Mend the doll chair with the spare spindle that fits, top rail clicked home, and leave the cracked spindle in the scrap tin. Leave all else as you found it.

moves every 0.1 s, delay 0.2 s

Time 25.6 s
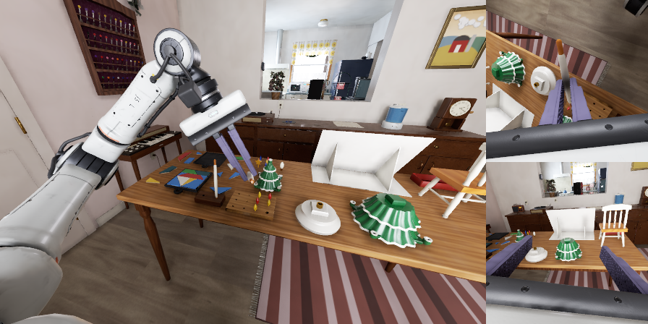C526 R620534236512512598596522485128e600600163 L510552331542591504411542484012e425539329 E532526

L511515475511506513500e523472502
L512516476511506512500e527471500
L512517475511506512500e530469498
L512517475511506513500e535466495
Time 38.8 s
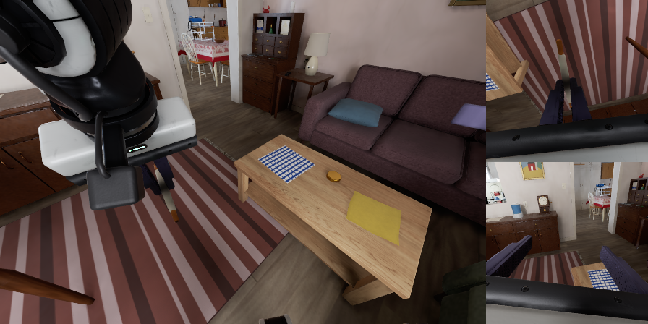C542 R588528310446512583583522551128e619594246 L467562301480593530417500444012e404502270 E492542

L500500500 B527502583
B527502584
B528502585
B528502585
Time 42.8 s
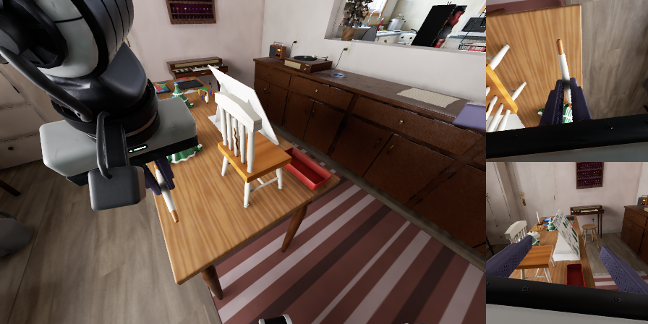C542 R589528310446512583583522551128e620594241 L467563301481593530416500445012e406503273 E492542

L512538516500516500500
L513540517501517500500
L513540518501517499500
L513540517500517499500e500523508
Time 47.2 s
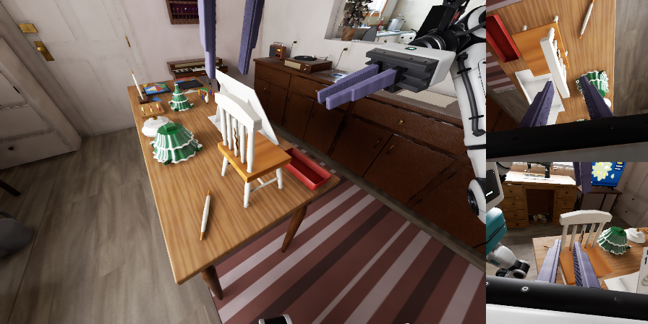C542 R543535335411541479476499597023e612555294 L500522335484594529412500452050e458488274 E492542

R465530511501490496500e472499518 L502503503
R464532515501492497500e467502519
R465532518501493498500e465500518
R466532519501493498500
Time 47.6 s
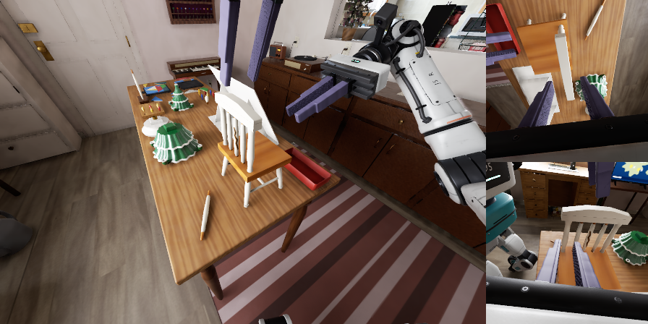C542 R529546338420547463458500591023e600553302 L503525338482594529415500447050e461489275 E492542

R468530519501494498500
R475523516501496498500
R483516511501498498500
R492508506
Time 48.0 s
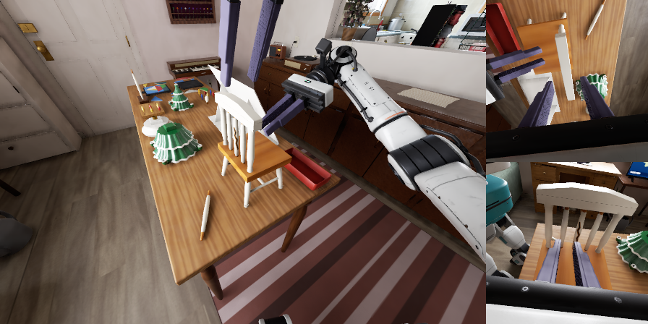C542 R514560346425549455448500586023e583551309 L503525338482594529415500447050e460489275 E492542

hold
R500500501
hold
R499501500 L499501500
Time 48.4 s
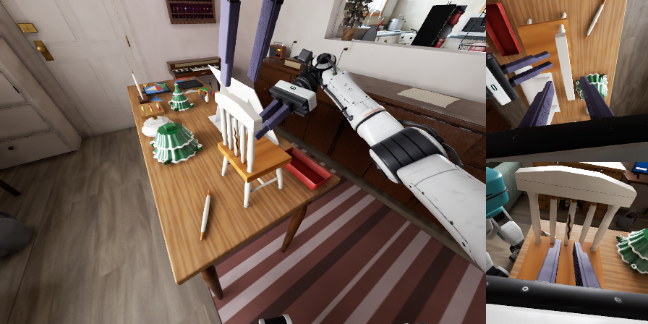C542 R511563348427550454447500585023e580550310 L503525338482594529415500447050e460489275 E492542

R494507496 L498508502
R488513492 L497516505
R484516490 L496522507
R482516489 L496523507
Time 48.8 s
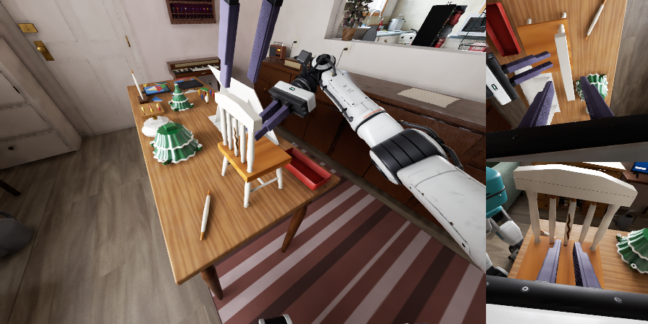C542 R509565347427550455447500585023e581553309 L503527338482594529415500448050e458490276 E492542

R482513489 L496522506
R483511489 L496520506
R486510492 L496520506
R491509495 L496520506
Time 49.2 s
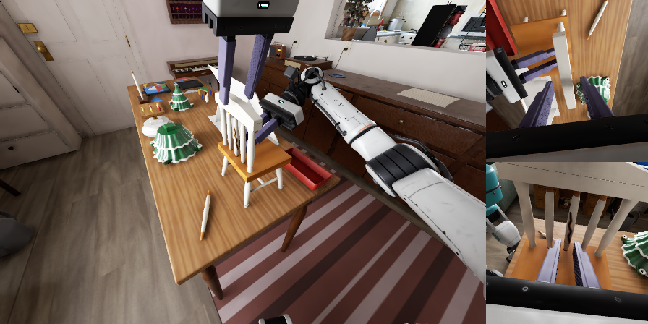C542 R501571342426550455448500585023e581559308 L501537341482594529415500447050e454493279 E492542

R496509497 L497517506
R499509499 L498513505
L499508502
hold
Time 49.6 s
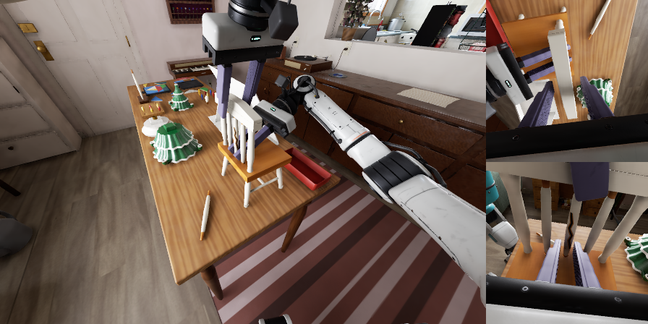C542 R498574340426550454447500585023e581562307 L499545344482594529415500447050e451496282 E492542

hold
L499500501500500500460
L499500501500500500460
L500500501500500500460
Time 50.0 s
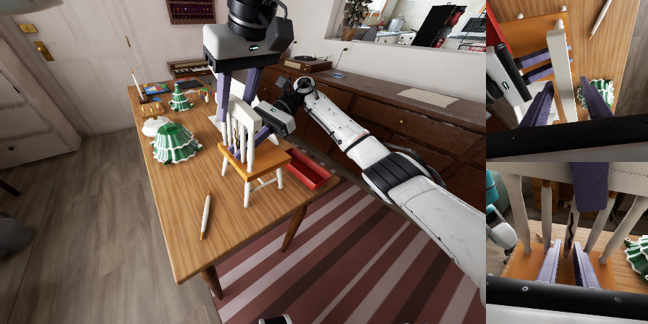C542 R498574340426549454448500585023e581562307 L499547344482594529415500447050e451497282 E492542

hold
hold
L500500501500500500464
hold
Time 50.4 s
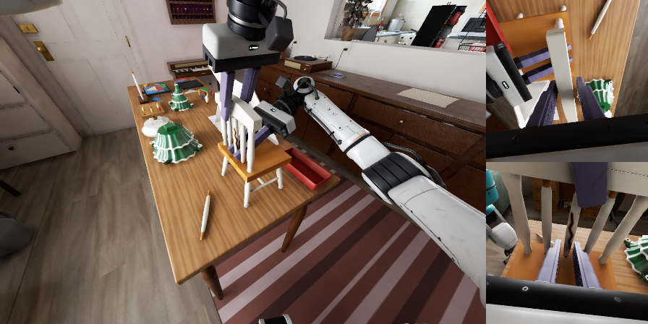C542 R498574340426549454448500585023e581562307 L499546344482594529415500447020e451497282 E492542

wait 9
L499498501
L499495501
L499491501
L500488501
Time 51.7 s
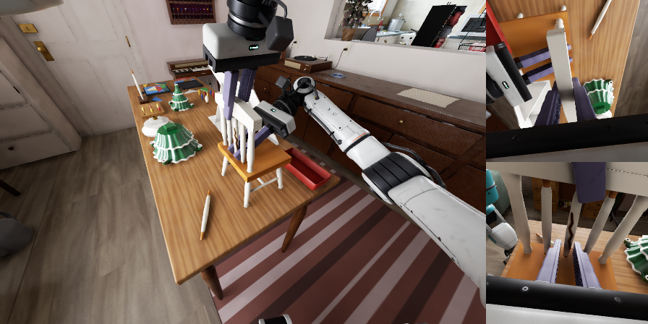C542 R498574340426549454447500585023e581562307 L499546344482594529415500447021e451496282 E492542

L500489501
L501485501
R501503500 L501481500
R501497501 L500479500
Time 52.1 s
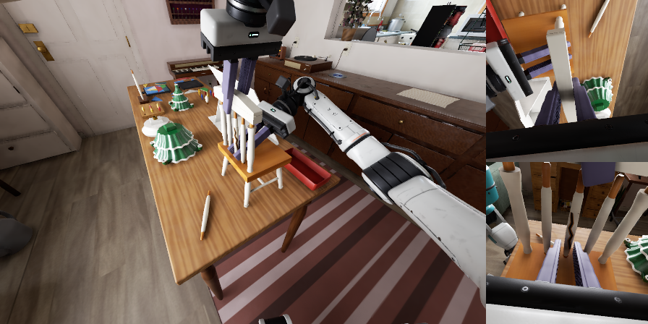C542 R498574340426549454447500585023e581562307 L499541344482594529415500447021e453495281 E492542

R502494502 L500481501
R502492502 L500484500
R502496501 L500491500
hold
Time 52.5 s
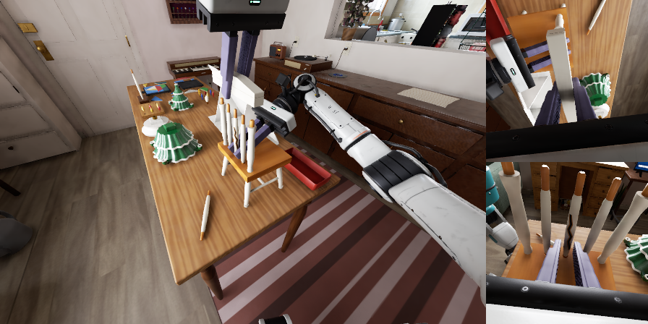C542 R498572341426550455448500585023e581560307 L499532344482594529415500447021e457493278 E492542

hold
R500500500500500500477
hold
hold
hold
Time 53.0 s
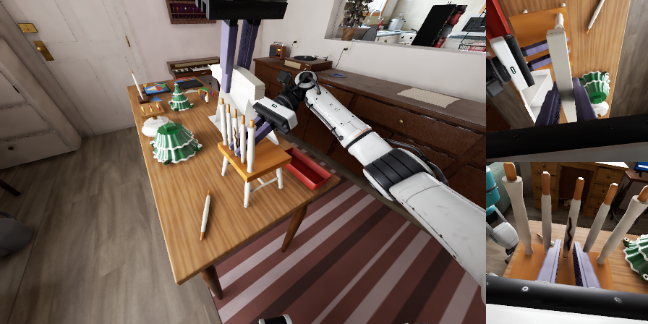C542 R499572341426550455448500585023e581560307 L499531344482594529415500447021e458493278 E492542

hold
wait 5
L500500499
hold
hold
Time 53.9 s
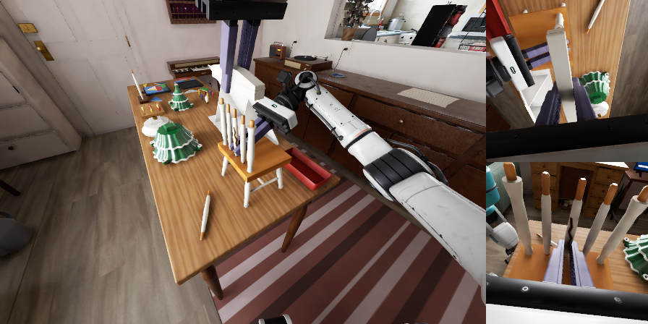C542 R499572341426550455448500585011e581560307 L499531344482594529415500447021e457493278 E492542

hold
R500489500 L487500497
R503479501 L472500495
R513478508501500500500 L458499493
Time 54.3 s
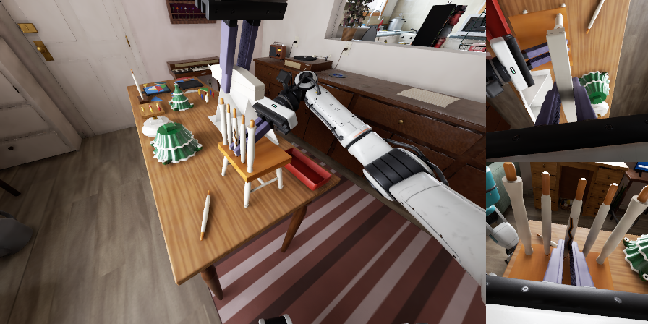C542 R499570341426550454448500585011e581559308 L497531344482594529415500447021e454492278 E492542

R525484515502499500500 L451499491e449493492
R529488517507498499500 L447499490
R525490515513497498500 L447500489
R520492511517497497500 L448500490
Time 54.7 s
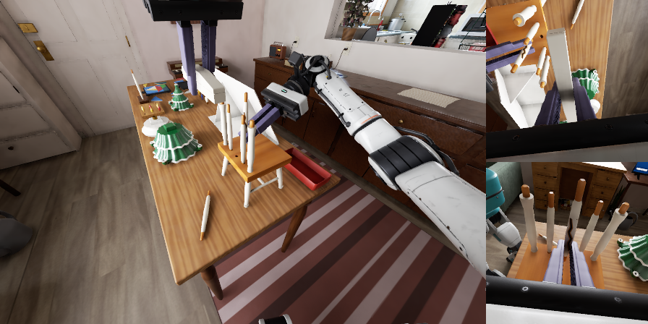C542 R508562346427553456446496584011e582551309 L476531340482594530415501448021e432489275 E492542

R516494508518497497500 L450500491
R514494508518496497500 L460500492
R513493508517496497500e514487497 L472499494
R514495508517496497500e516488496 L486499497
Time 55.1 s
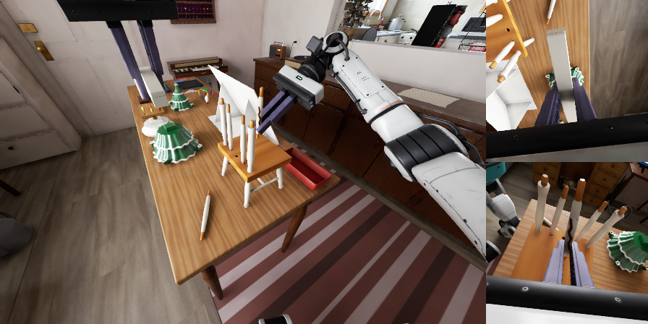C542 R515559350432566468441476578011e587546309 L455531336483594530415501448021e414492269 E492542

R515496507517495497500
R514498507517495496500
R514499508517494496500
R514500508516494496500
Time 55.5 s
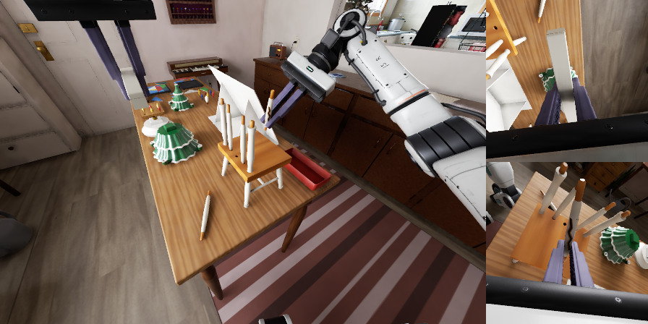C542 R521557354437576483435461565011e593543307 L452531335482594529415500447021e411492268 E492542

R514502507516493495500
R514504507516493495500
R514505508515493495500
R514507508515492494500
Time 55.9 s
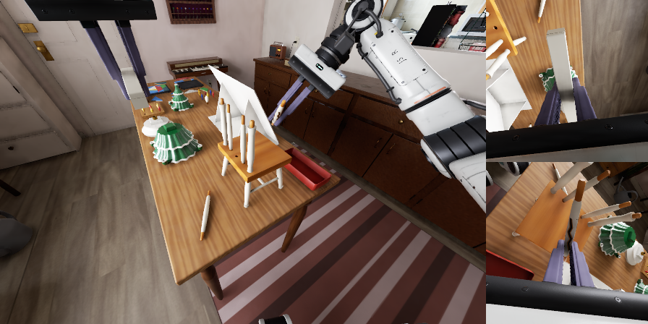C542 R528558357444583497426451546011e598542305 L452531335482594529415500447021e411492268 E492542

R513509507515491494500
R513510506514491494500
R514512507514491494500
R514514507514490493500
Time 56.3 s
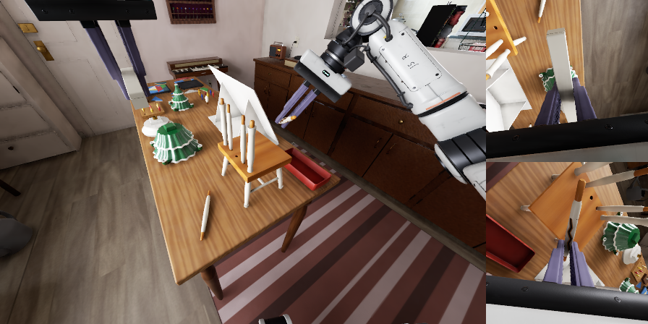C542 R534562360451587509417450524011e603543302 L452531335482594529415500447021e411492268 E492542

R514515507513490493500
R514516507513490493500
R513518507513490493500
R513518506512490492500
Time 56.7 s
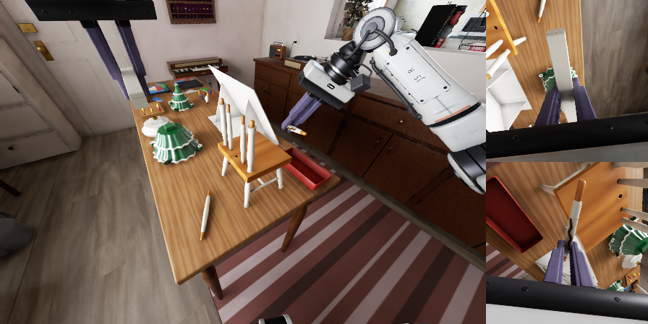C542 R540568363458588520410457501011e609546299 L452531335482594529415500447021e411492268 E492542

R513519506512489492500
R513520507512489492500
R513521507512489493500
R513521506512489493500
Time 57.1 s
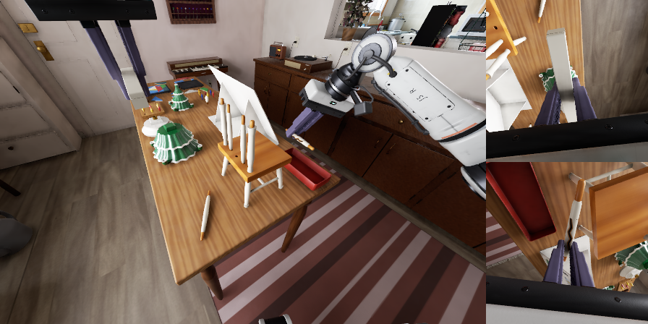C542 R546577366464588531407470478011e614550294 L452531335482594529415500447021e411492268 E492542

R513521506512489492500
R513521506512489492500
R512521506511489492500
R511519505510491493500
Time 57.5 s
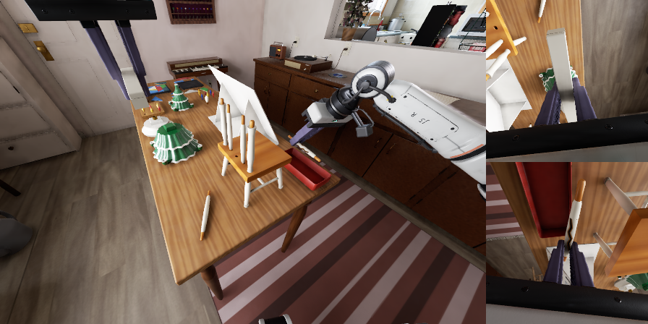C542 R551586369468585541410487458011e620553288 L452531335482594529415500447021e411492268 E492542

R508515504508493494500
R505508503505496497500
hold
R500500500
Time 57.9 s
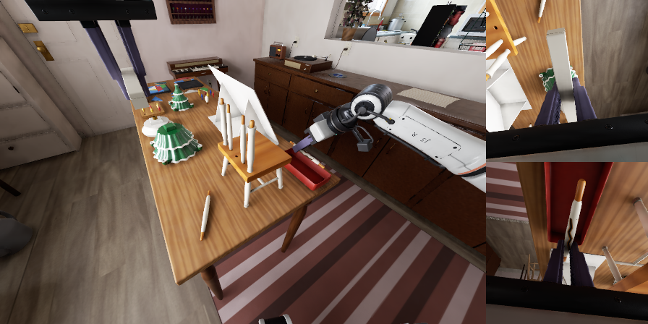C542 R555593371471583548415500448011e623555284 L452531335482594529415500447021e411492268 E492542

hold
R500502500
R500512500500499500500
R501523499501499501500
R501528500
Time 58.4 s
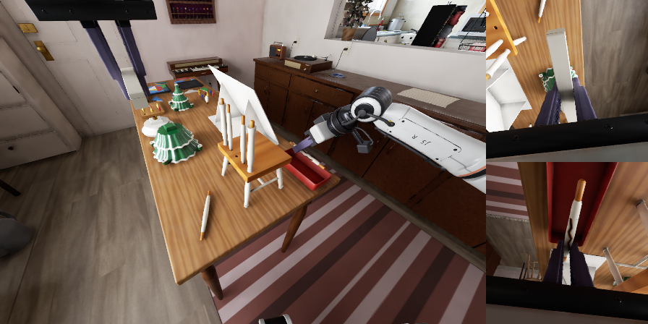C542 R555595371470583548415500447011e623556284 L452531335482594529415500447021e411492268 E492542

R500527500 L500500500
R499522500
R500515499501500500513
R500507499
